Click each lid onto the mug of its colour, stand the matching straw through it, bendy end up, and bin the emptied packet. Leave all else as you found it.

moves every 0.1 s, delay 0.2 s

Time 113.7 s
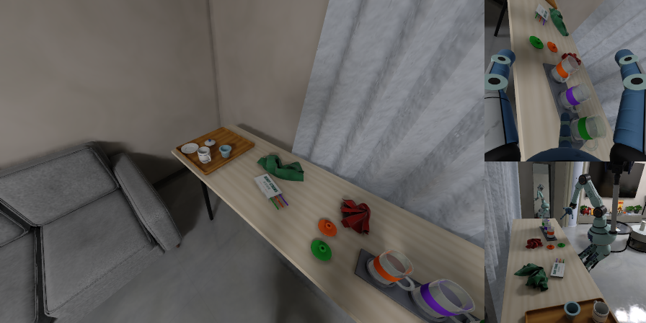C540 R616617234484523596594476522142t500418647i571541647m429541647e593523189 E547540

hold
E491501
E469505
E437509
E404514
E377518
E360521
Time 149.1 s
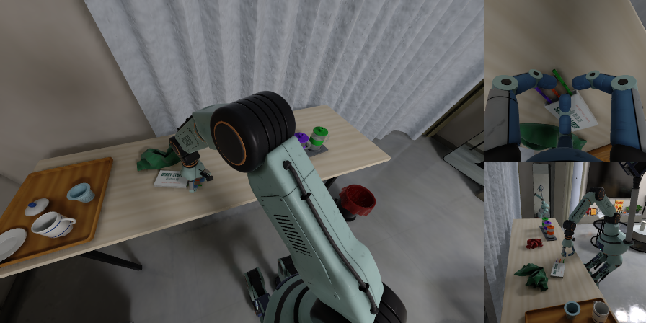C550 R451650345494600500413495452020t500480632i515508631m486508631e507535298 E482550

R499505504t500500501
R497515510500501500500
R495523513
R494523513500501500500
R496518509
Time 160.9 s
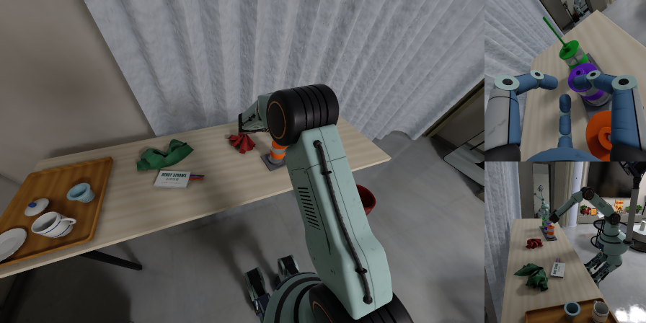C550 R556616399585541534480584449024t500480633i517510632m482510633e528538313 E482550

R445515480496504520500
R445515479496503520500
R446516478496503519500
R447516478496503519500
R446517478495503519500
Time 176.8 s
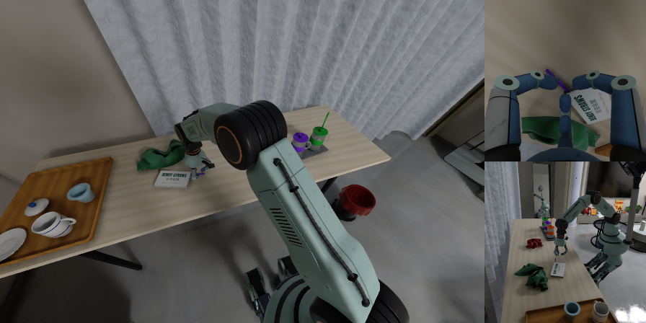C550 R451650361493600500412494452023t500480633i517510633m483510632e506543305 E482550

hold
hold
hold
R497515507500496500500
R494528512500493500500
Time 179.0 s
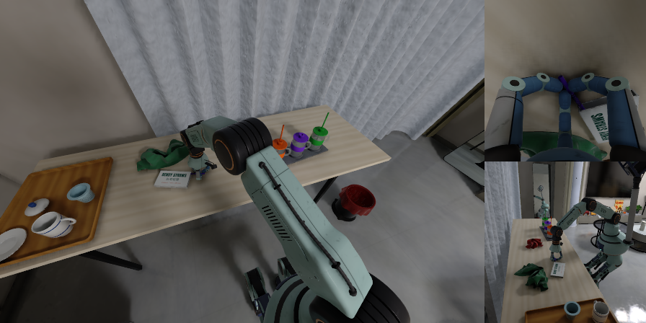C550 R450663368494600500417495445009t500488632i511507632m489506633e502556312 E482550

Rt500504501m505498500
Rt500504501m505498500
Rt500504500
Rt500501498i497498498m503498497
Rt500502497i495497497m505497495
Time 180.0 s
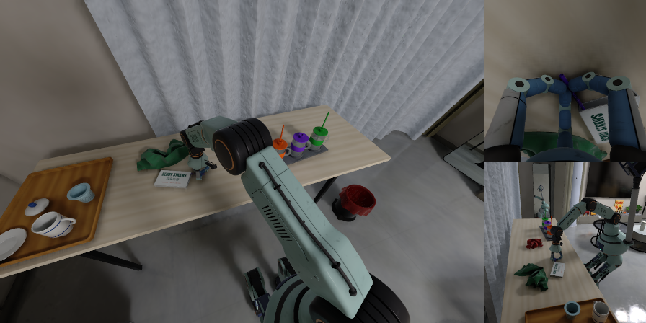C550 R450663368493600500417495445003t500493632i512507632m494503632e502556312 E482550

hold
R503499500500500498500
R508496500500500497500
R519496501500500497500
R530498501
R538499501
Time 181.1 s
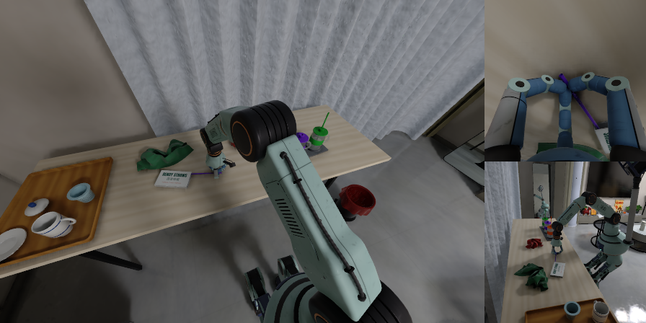C550 R476662369498600500417498445002t500493632i512507633m494503633e515544312 E482550

R539478500499502490500
R534470498497506490500
R527467494492514497500
R521466490487523505500
R514469491484527510500
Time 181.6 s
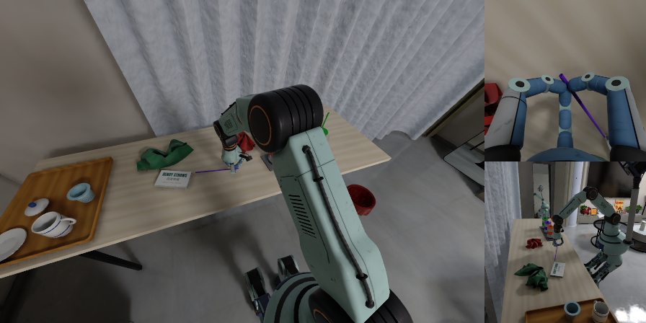C550 R496649368509599494411505454002t500493632i512507633m494503633e523536309 E482550

R510470494483529511500
R507472496482528510500
R507473497481527510500
R508473498480527511500
R509473497480526511500
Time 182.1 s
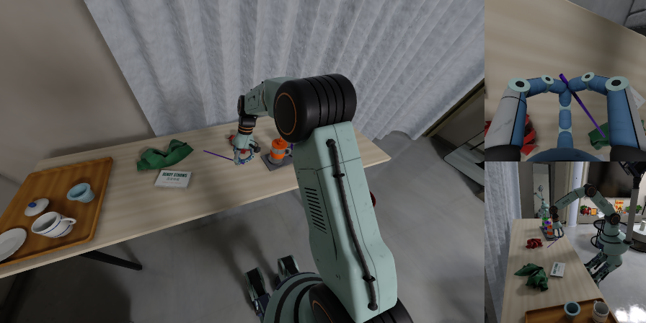C550 R501633364481592466402482506002t500493632i512507633m494503633e534534312 E482550

R510473496479525511500
R511473495478524511500
R512473493478524512500
R512473491478524513500
R513472490479524513500
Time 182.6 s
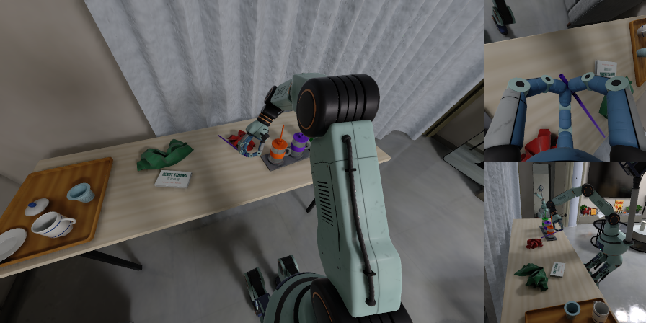C550 R505617361444568452422477558002t500493632i512507633m494503633e545534314 E482550

R513472491479524512500
R514472491480525511500
R516472491481526511500
R518472492481527510500
R519474494481527509500
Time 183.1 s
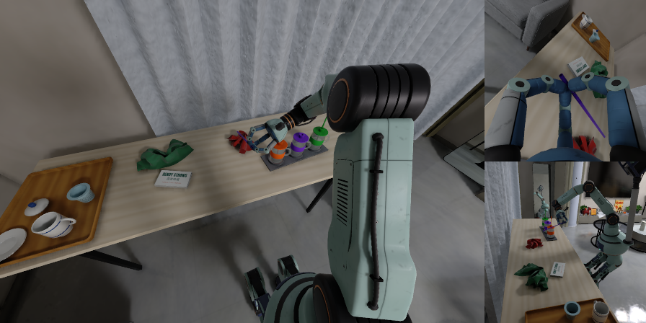C550 R512601357413536468463493593002t500493632i512507633m494503633e556526308 E482550

R521476496481527508500
R523478497480527508500
R525480499480526508500
R527481502480526507500
R529482506480525508500
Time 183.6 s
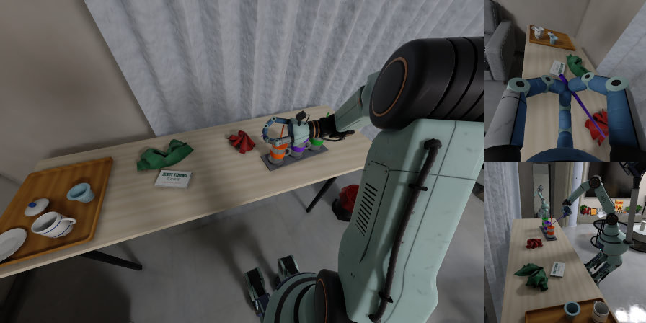C550 R523588356402517508512528595002t500493632i512507633m494503633e561516294 E482550

R531484510479525509500
R534485516479525510500
R535485523480525512500
R535486532482524514500
R535486541485524515500
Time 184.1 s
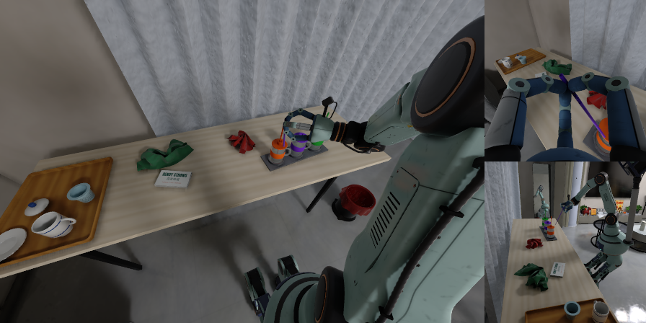C550 R541578365413511547543565563002t500493632i512507633m494503633e562510283 E482550

R531489544488523515500
R523493540492519513500
R511497524497511507500
R504500509
hold
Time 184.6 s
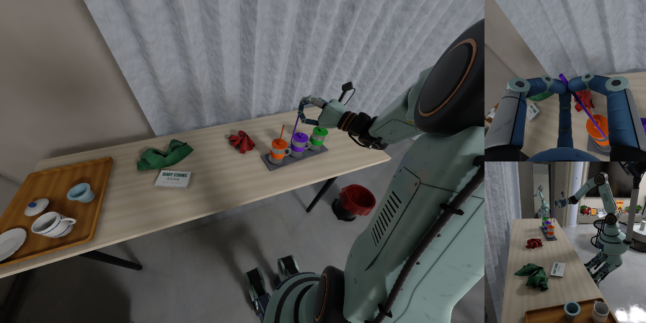C550 R556574384432505573542585533002t500493632i512507633m494503633e563511285 E482550

hold
R499500500500500500500
hold
R505501506
R516502516
R526503525499500501500
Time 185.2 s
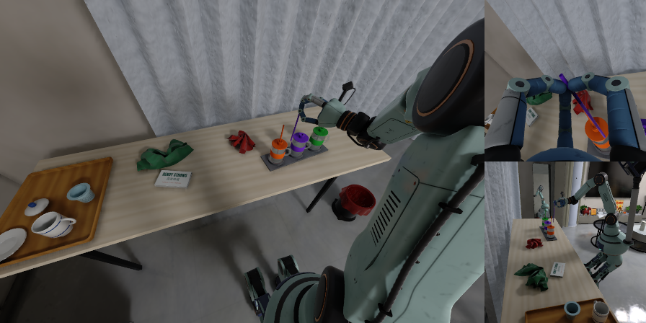C550 R557574386433505574542585533002t500493632i512507633m494503633e564511286 E482550

R531503529
R530503528499501501500
R526503525499501501500
R520505519
R512508510
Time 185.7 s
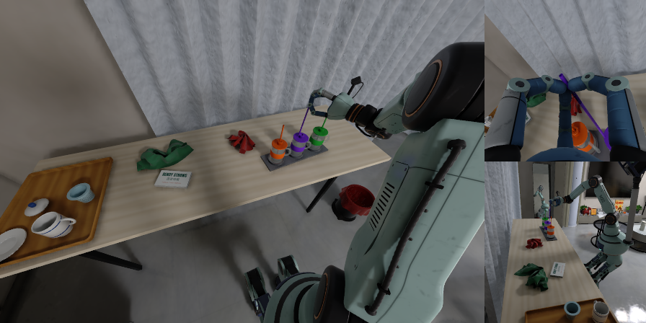C550 R571575400432505574541586531002t500493632i512507633m494503633e573520297 E482550

R505509504
R501510501
R499512500
R500514500
R500519500
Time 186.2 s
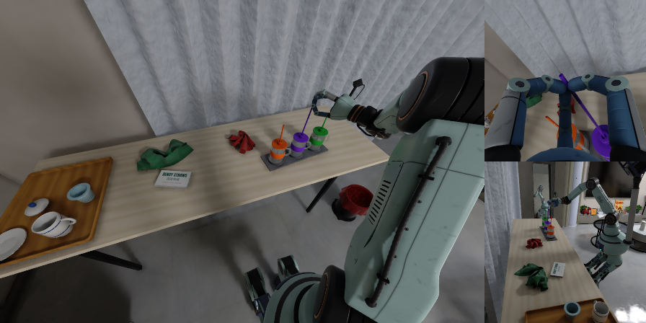C550 R575581403433505574541586531002t500493632i512507633m494503633e576524301 E482550

R500527500
R500534501
R500537501
R501535500
R501533500
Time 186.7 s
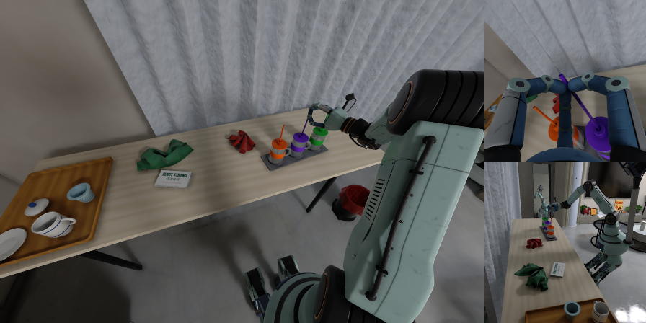C550 R574596403433505574541586531002t500493632i512507633m494503633e580531307 E482550

R500528500
R500521500
R500513500
hold
hold
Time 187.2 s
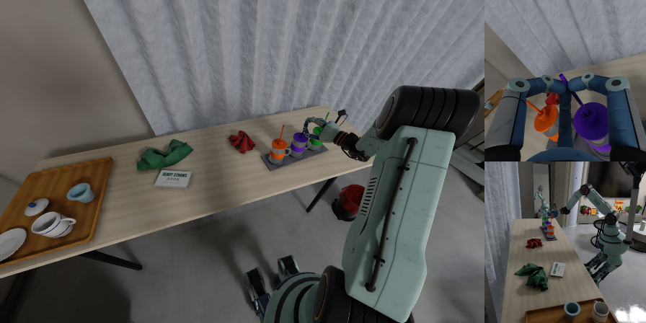C550 R575609403433505574541586531002t500493632i512507633m494503633e583539312 E482550

hold
Rt500499502i499500500m501499500
R501500499t500480510i516509510m482511511
Rt500455515i538522514m460524514
R501500499t500446512i544526512m451528511
R501500499t500459504i533519505m462522504
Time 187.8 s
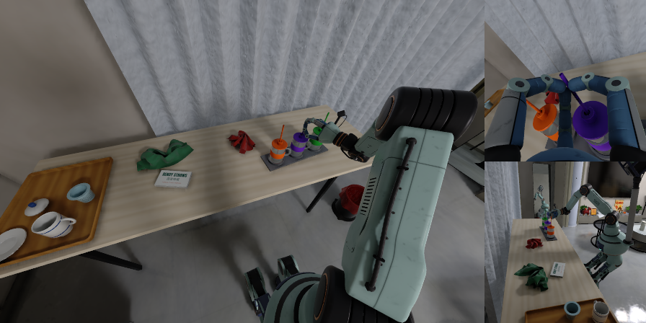C550 R575609403433505574541586531019t500483639i518510638m487508639e583539312 E482550

R501500499
R501500499
R502500497
R510499489t500499500
R516496481499500500500
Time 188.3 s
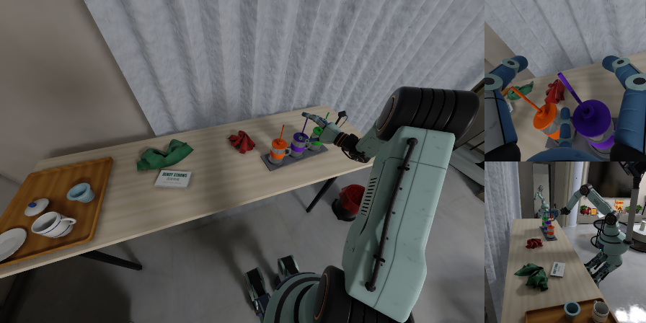C550 R575609402433505574541586531116t500434647i557533647m442533647e584538312 E482550

R513487477499499498500
R502478478498496495500
R481469482496494492500
R462466487493492490500
R447472490492491489500
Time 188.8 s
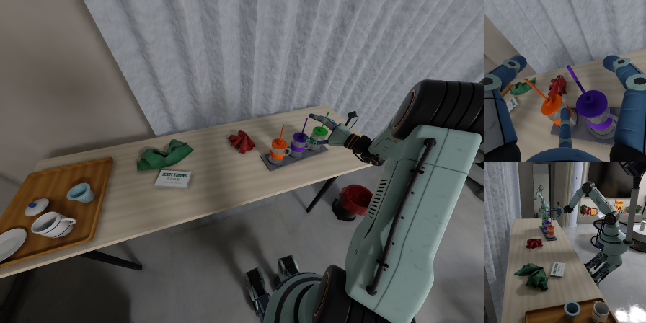C550 R579603392431510572544585530118t500433647i557533647m442534647e582528303 E482550

R442482491492491490500
R441493492491492492500
R440500493491493494500
R439506493491493495500
R441510493491493496500
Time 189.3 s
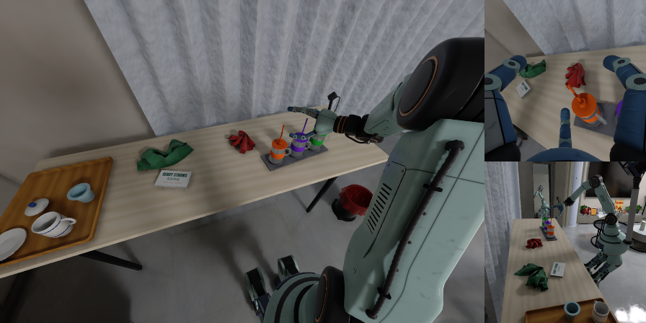C550 R549593386425533557554580525118t500433647i557533647m442534647e563515292 E482550

R441514492491494496500
R443516492492494496500
R442518491492494497500
R442519491491495497500
R442520490491496497500
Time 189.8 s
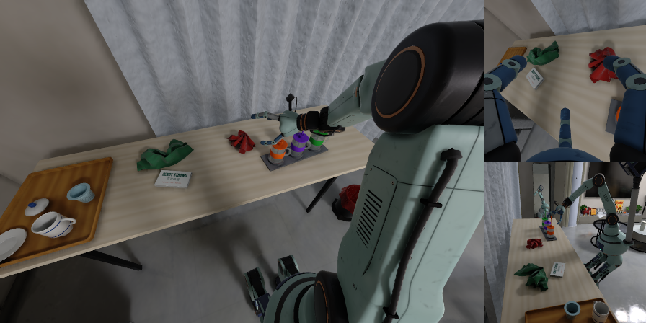C550 R517600381422547542558579519118t500433647i557533647m442534647e553514291 E482550

R444520489492496497500
R443520488492496497500
R444520489492496497500
R444521488492497496500
R444521487492497496500
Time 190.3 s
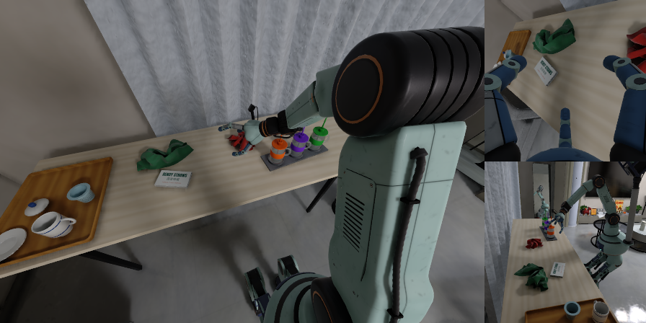C550 R486612375423557527562578511118t500433647i557533647m442534647e542517295 E482550

R444521487493497497500
R445521487493498497500
R446522487493498497500
R445523486493498497500
R446524486493498497500
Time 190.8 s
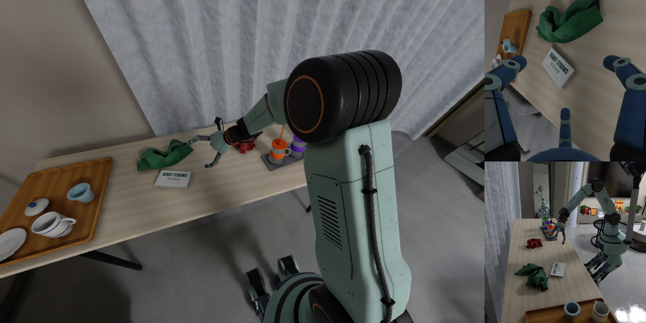C550 R455624367426566515567574504118t500433647i557533647m442534647e528525300 E482550

R448524485493499498500
R453521486495499498500
R461517489496499499500
R477510494
hold
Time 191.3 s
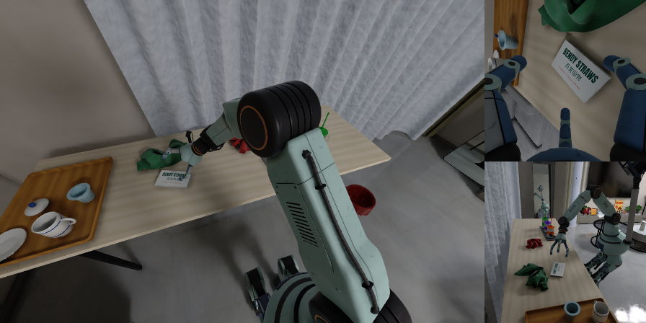C550 R428636359429571504571571497118t500433647i557533647m442534647e513537304 E482550

R501499500500500500500
hold
hold
R491513501
R483524501500501500500
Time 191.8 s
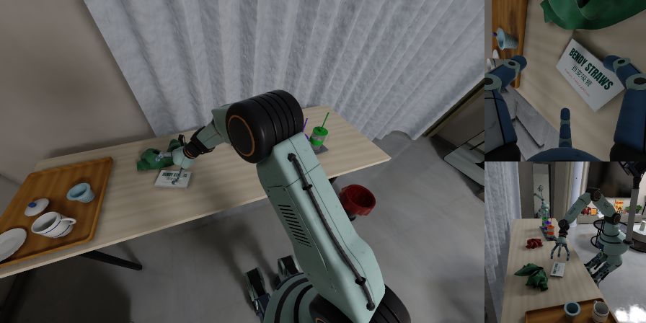C550 R424638358429571503571571496118t500433647i557533647m442534647e512538304 E482550

R481526501
R484523500
R490518500
R493514500
R495512500
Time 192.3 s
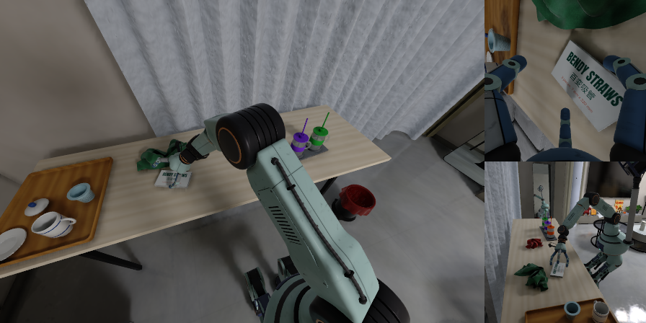C550 R417649358430571504571570496118t500433647i557533647m442534647e505548308 E482550

R496511501
R498507501
R499502500
hold
Ri501502499
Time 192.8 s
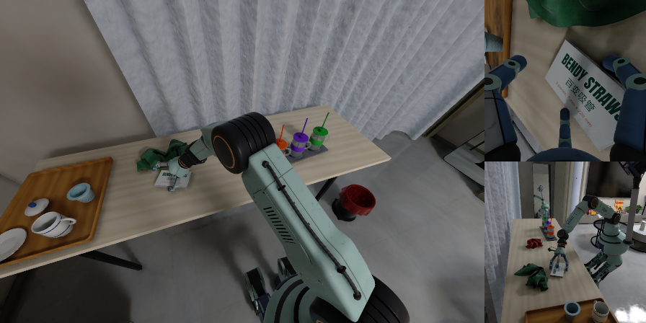C550 R414654358430571504571571496117t500433647i558532647m442533647e503551309 E482550

Ri493497500m508496500
Ri490496501m511495501
hold
Ri494497501
Ri495498500m505498500
Rm506498500
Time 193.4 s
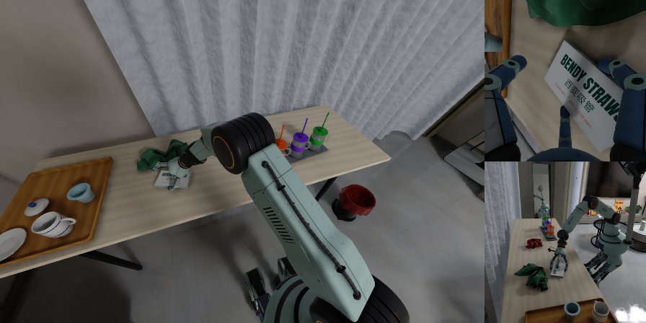C550 R414655358430571504571570496106t500433647i551529647m450529647e503551309 E482550

Ri496499500m507498500
Ri496500500
hold
hold
R500489500
R501476498
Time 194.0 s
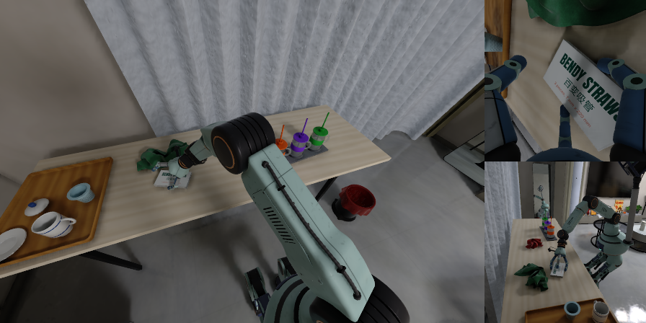C550 R414654358430571504571571496105t500433647i551529647m451528647e503551309 E482550

R503467490
R507463483499499499500
R513457479498498499500
R518450477498498499500
R521446481
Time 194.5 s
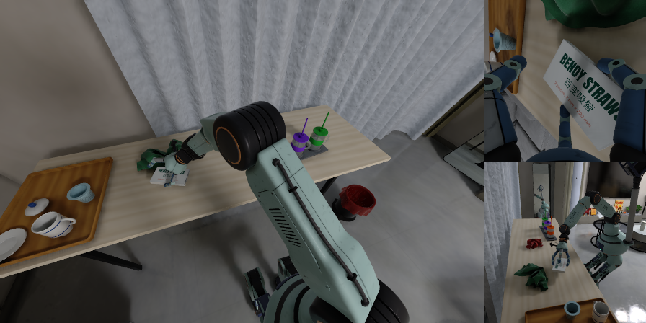C550 R417639353430571503571570496105t500433647i551529647m451527647e509537302 E482550

R523445486500500500500
R523445487
R523445486
R524446485500500500500
R524447484500501500500
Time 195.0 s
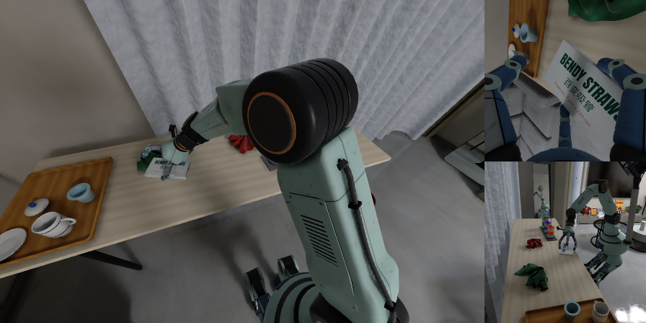C550 R428610344430571502571570496105t500433647i551529647m451527647e524517287 E482550

R521453486501501500500
R518460490
R511477495500500500500
R503492499
hold
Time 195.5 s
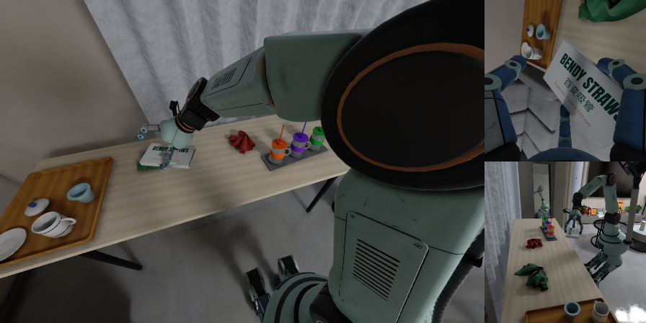C550 R439585338429571505570571496105t500433647i551529647m451527647e536507274 E482550

hold
hold
B501498498
B503496496
R501500501 B505493493
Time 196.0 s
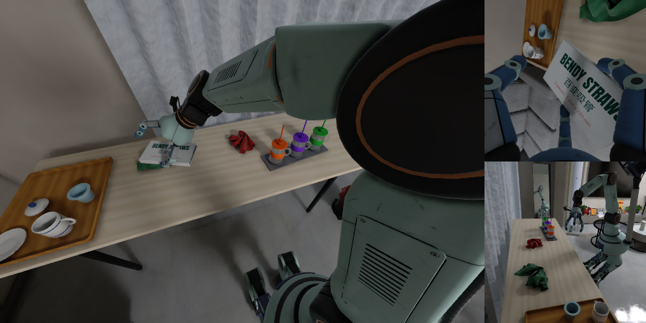C550 R439585338429571504571571496105t500433647i551529647m451527647e536507274 E482550

B506490490
B508488487
B510485484
B511482481
B513479478
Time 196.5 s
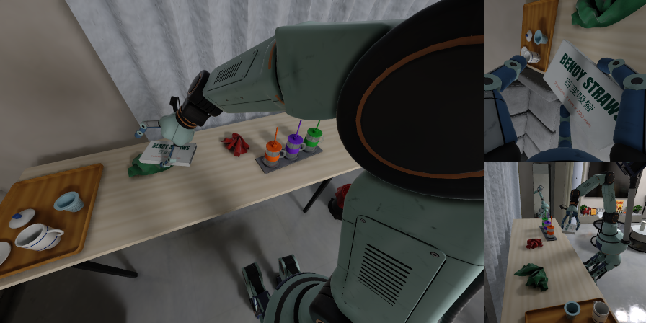C550 R440585338429571504570571496105t500433647i551529647m451527647e536507274 E482550

B515477475
B516475473
B517473471
B519470469
B520469467
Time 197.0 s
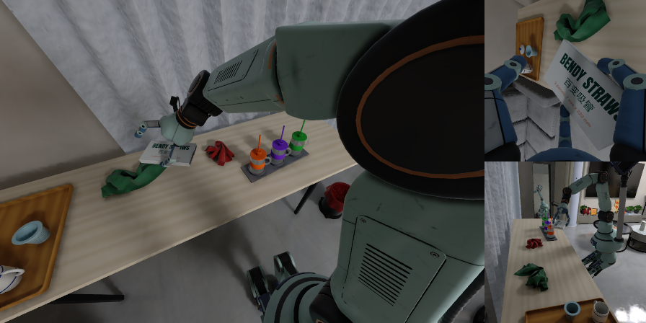C550 R440585338429571504571571496105t500433647i551529647m451527647e537507274 E482550

B520467466
B521465463
B522464462
B524462460
B524461460
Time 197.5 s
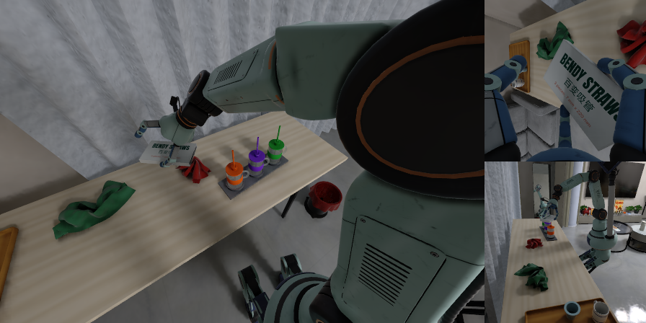C550 R440585338429571504570571496105t500433647i551529647m451527647e536507274 E482550

B525460458
B525460458
B524460458
B524460458
B525460458
